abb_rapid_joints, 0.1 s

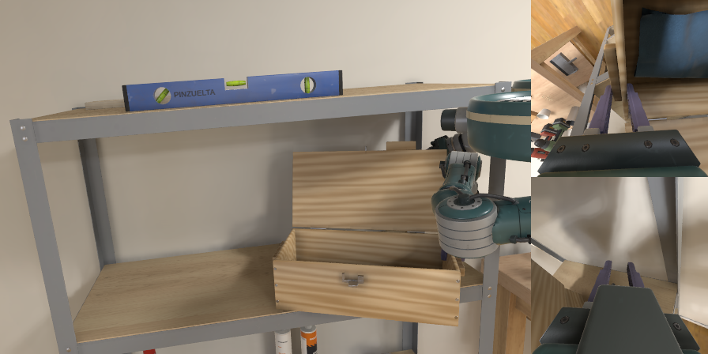R joints 65 60 -57 119 -152 69 -82, 505 -251 235, 91 -6 -40, -29 -79 -54, 29. L joints 78 30 -76 115 79 -84 13, 312 18 99, 11 -29 -95, 94 34 0, 25. Torso joints 727. Camera 121 933 510, 59 -77 -23, -80 -60 -7
T_ROB_R: MoveAbsJ [65.3,60.4,-57.4,118.9,-152.0,68.6,-82.4], vmax, fine, tool0;
T_ROB_R: g_MoveTo 28.6;
T_ROB_L: MoveAbsJ [77.7,29.8,-76.0,115.2,79.2,-84.1,13.3], vmax, fine, tool0;
T_ROB_L: g_MoveTo 24.9;
Set_torso [727.0];

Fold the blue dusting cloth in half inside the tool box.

T_ROB_R: MoveAbsJ [65.3,60.3,-57.4,118.8,-152.0,68.6,-82.5], vmax, fine, tool0;
T_ROB_L: MoveAbsJ [77.5,33.2,-75.1,113.1,80.7,-83.6,7.0], vmax, fine, tool0;
T_ROB_L: g_MoveTo 0.0;
